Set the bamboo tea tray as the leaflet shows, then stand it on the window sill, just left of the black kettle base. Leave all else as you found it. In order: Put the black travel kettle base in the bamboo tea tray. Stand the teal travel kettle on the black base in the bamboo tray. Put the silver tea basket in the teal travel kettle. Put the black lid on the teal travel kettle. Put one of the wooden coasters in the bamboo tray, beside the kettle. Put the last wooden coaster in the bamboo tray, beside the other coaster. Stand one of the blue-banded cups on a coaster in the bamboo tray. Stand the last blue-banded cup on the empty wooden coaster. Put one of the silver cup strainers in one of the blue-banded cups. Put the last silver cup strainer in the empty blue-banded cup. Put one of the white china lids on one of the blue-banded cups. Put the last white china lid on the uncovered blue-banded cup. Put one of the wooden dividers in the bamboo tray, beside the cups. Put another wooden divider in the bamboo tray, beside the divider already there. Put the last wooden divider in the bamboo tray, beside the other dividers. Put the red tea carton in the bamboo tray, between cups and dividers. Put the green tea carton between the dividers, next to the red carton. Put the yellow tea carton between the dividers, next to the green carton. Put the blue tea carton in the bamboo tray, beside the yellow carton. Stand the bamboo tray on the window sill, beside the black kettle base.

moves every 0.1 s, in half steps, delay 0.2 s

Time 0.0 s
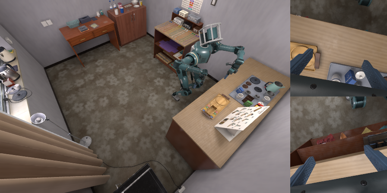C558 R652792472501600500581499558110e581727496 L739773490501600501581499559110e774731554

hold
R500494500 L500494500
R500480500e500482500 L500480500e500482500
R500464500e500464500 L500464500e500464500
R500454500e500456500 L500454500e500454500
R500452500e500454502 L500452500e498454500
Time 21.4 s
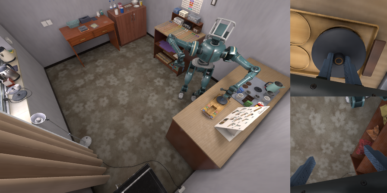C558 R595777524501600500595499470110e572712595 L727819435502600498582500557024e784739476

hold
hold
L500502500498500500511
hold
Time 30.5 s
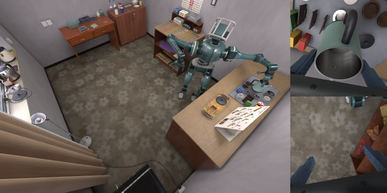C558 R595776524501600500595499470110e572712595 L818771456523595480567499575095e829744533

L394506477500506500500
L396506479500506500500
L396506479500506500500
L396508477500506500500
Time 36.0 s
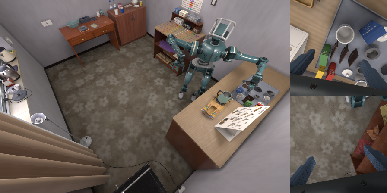C558 R595777524501600500595499470110e572712595 L790788442516598486566500575103e823737513

L609516512502492500500
L607518511500492500500
L607518511500490500500
L609518510500490502500
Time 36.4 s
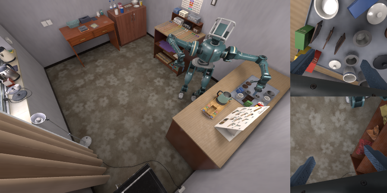C558 R595777524501600500595499470110e572712595 L815792445516598488561500579103e827740523

L609520510500492502500
L607520511502492500500e502508512
L609520512502490500500e499506504
L607520511500490502500e497502496
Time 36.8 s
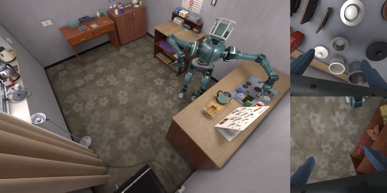C558 R595777524501600500595499470110e572712595 L839796447515598490555500583103e828741528

L607520511500492502500
L598520510500492500500
L588518507500492500500
L567514504
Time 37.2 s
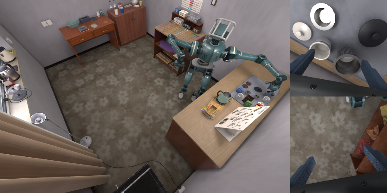C558 R595777524501600500595499470110e572712595 L862801450515599492549500587103e827741525

L549510503500496498500
L524504501
hold
L500500498
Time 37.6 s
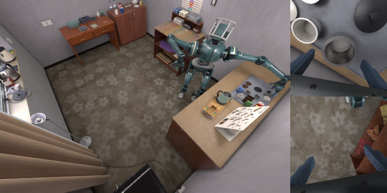C558 R595777524501600500595499470110e572712595 L873803451515599492546500589103e825740519

L500500500500500500500
hold
L500504500
L502518500
L504532497500500498500
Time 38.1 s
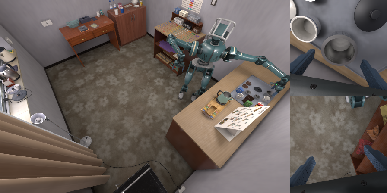C558 R595777524501600500595499470110e572712595 L873803451515599492547500588103e825740519

L504532497
L502526500
L500514500
L500504500
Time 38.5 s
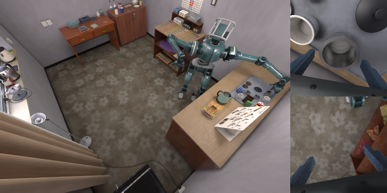C558 R595777524501600500595499470110e572712595 L874809451516598492547500589103e825741517

hold
L500500502500500500484
L500500500
hold
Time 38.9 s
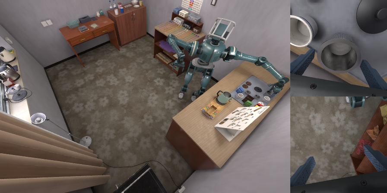C558 R595777524501600500595499470110e572712595 L874810451516598492547500588099e825741517

hold
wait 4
L498502498
hold
hold
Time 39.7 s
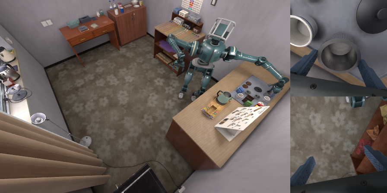C558 R595777524501600500595499470110e572712595 L874810451516598492547500588091e825741517

L498474500
L496446499500502500500
L486422498500502500500
L467412499500502500500
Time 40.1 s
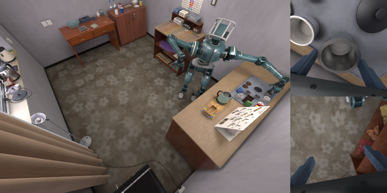C558 R595777524501600500595499470110e572712595 L873804451516598492547500588091e825741519

L439422495500506500500
L416442492502508500500
L402456490502510500500
L395462489500510500500
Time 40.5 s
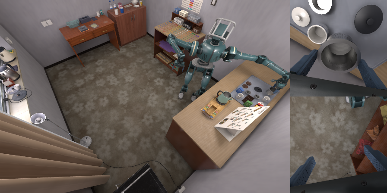C558 R595777524501600500595499470110e572712595 L861788450516598491550499586091e827740525

L394468491500510500500
L391472490500510502500
L391478490500510502500
L389480488500510502500
